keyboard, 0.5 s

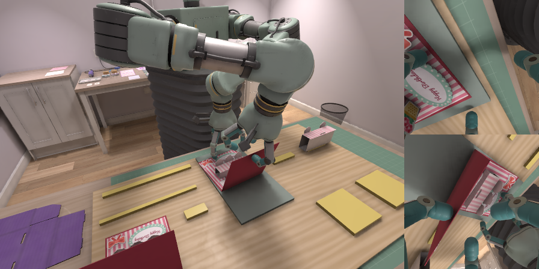R 96 310 412, -16 93 31, -44 -35 83, 48, tips 0 -32 133, 28 16 133, -28 16 133. L 53 425 600, 3 100 4, -46 -3 89, 111, tips 0 63 147, 56 -32 146, -54 -31 147. Base. Camera 459, -3 53 85, 100 6 0

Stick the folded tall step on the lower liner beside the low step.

R> f1 w1 x1 L> d74 r71 w24 x35 thumb 0 -6 0 index -13 8 0 middle 8 5 0
